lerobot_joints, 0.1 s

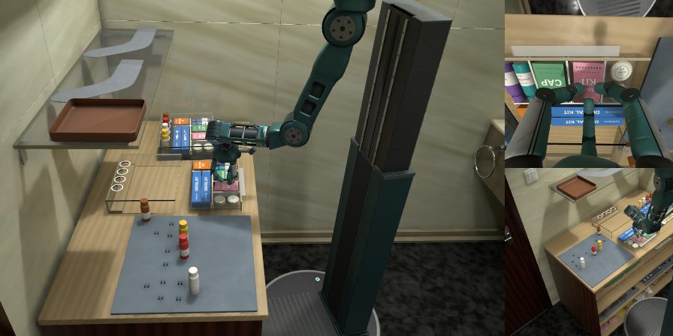R joints 30 10 74 -40 -92 -78, 340 -230 74, 0 -1 -100, 64 77 0, 20, tips 0 -18 152, 16 9 153, -16 9 152. Torso joints 842. Base. Camera 592 1033 1014, -22 -79 -57, -97 24 4
{"j1.pos": 29.6, "j2.pos": 10.1, "j3.pos": 74.1, "j4.pos": -39.6, "j5.pos": -91.8, "j6.pos": -78.2, "grip.pos": 14, "thumb_x.pos": 0.0, "thumb_y.pos": -18.4, "thumb_z.pos": 152.4, "index_x.pos": 16.3, "index_y.pos": 9.4, "index_z.pos": 152.8, "middle_x.pos": -15.8, "middle_y.pos": 9.1, "middle_z.pos": 152.4, "t1.pos": 841.8, "forward.pos": 0.0, "left.pos": 0.0, "turn_left.pos": 0.0}

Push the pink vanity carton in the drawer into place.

{"j1.pos": 29.7, "j2.pos": 11.2, "j3.pos": 68.9, "j4.pos": -39.5, "j5.pos": -88.7, "j6.pos": -75.9, "grip.pos": 14, "thumb_x.pos": 0.0, "thumb_y.pos": -18.5, "thumb_z.pos": 152.3, "index_x.pos": 16.3, "index_y.pos": 9.6, "index_z.pos": 152.9, "middle_x.pos": -16.3, "middle_y.pos": 9.0, "middle_z.pos": 152.5, "t1.pos": 841.8, "forward.pos": 0.0, "left.pos": 0.0, "turn_left.pos": 0.0}
